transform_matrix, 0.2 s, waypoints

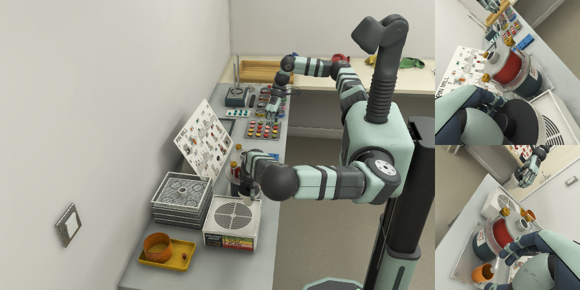R 384 -426 266, 0 1 -100, 37 93 1, 35, tips 13 15 104, 20 63 106, 5 63 105, -8 34 56. L 437 18 234, -1 0 -100, -33 94 1, 74, tips 13 4 105, 17 -83 106, 3 -81 105, -10 -79 102. Base. Camera 303 1048 1118, 19 -81 -55, -98 -20 -5
right matrix: -0.929 0.370 0.000 0.384 0.370 0.929 0.008 -0.426 0.003 0.008 -1.000 0.266; gripper: 0.035; thumb: 0.013 0.015 0.104; index: 0.020 0.063 0.106; middle: 0.005 0.063 0.105; ring: -0.008 0.034 0.056
left matrix: -0.945 -0.328 -0.006 0.437 -0.328 0.945 0.004 0.018 0.004 0.006 -1.000 0.234; gripper: 0.074; thumb: 0.013 0.004 0.105; index: 0.017 -0.083 0.106; middle: 0.003 -0.081 0.105; ring: -0.010 -0.079 0.102
base: 0.000 0.000 0.000

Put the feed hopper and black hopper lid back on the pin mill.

right matrix: -0.929 0.370 0.000 0.384 0.370 0.929 0.008 -0.425 0.003 0.008 -1.000 0.267; thumb: 0.013 0.015 0.105; middle: 0.005 0.063 0.106; ring: -0.008 0.034 0.055
left matrix: -0.940 -0.340 0.001 0.453 -0.340 0.940 -0.002 -0.061 0.000 -0.002 -1.000 0.274; gripper: 0.059; thumb: 0.013 -0.013 0.107; index: 0.016 -0.077 0.107; middle: 0.004 -0.075 0.105
